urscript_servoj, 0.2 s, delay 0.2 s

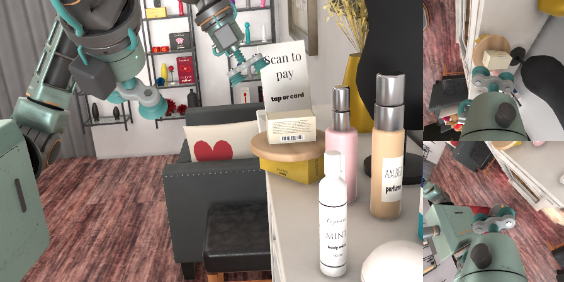R joints 154 37 64 87 60 -73 106, 457 -164 230, -4 62 -78, 87 -36 -33, 40. L joints 155 18 54 85 64 -39 -108, 573 151 184, 46 -9 -88, 89 9 45, 40. Torso joints 769. Camera 607 -636 347, -14 93 -34, 99 11 -10
servoj([2.6793, 0.6516, 1.1136, 1.5270, 1.0500, -1.2732, 1.8521]) # right
rq_move(0) # right
servoj([2.7007, 0.3060, 0.9395, 1.4908, 1.1224, -0.6824, -1.8928]) # left
rq_move(0) # left
set_torso([0.769])

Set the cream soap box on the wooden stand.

servoj([2.6797, 0.6521, 1.1143, 1.5281, 1.0502, -1.2723, 1.8528]) # right
servoj([2.7213, 0.3362, 0.9558, 1.5356, 1.1127, -0.6520, -1.8647]) # left
